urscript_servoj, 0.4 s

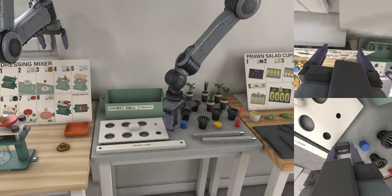R joints 28 51 -111 97 -15 -41 58, 125 -274 52, 0 0 -100, 81 -58 0, 43. L joints -21 6 -6 132 35 -91 -27, 356 270 332, 34 0 -94, 0 -100 0, 94. Torso joints 708. Base. Camera -758 -154 617, 89 -1 -45, 0 -100 1
servoj([0.4848, 0.8942, -1.9335, 1.6987, -0.2556, -0.7086, 1.0167]) # right
rq_move(138) # right
servoj([-0.3704, 0.1018, -0.1070, 2.3053, 0.6071, -1.5832, -0.4631]) # left
rq_move(0) # left
set_torso([0.708])
set_base([0.000, 0.000, 0.0000])

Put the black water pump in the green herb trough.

servoj([0.5503, 0.9115, -1.7786, 1.8996, -0.5819, -0.8336, 1.3975]) # right
rq_move(163) # right
servoj([-0.3699, 0.1045, -0.1075, 2.3066, 0.6070, -1.5853, -0.4608]) # left
set_base([0.000, 0.000, 0.0001])
